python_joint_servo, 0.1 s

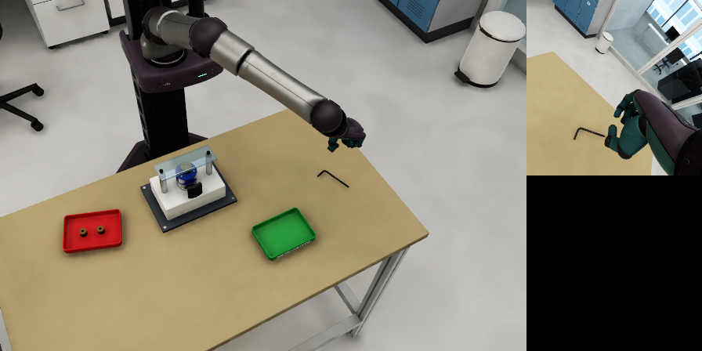R joints -7 61 34 46 8 71 -82, 618 323 146, 0 -1 -100, -24 97 -1, 7, tips 18 31 106, 18 63 108, 6 43 74, -10 40 66, -21 39 60. Torso joints 672. Base. Camera 1347 -325 1255, -52 29 -80, 43 90 5
arm.servo_j([-0.126, 1.060, 0.589, 0.801, 0.132, 1.246, -1.438])
arm.gripper.move(0.007)
arm.move_thumb(0.018, 0.031, 0.106)
arm.move_index(0.018, 0.063, 0.108)
arm.move_middle(0.006, 0.043, 0.074)
arm.move_ring(-0.010, 0.040, 0.066)
arm.move_little(-0.021, 0.039, 0.060)
torso.move(0.672)
base.move(0.000, 0.000, 0.000)

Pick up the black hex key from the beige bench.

arm.servo_j([-0.168, 1.206, 0.595, 0.688, 0.092, 1.313, -1.589])
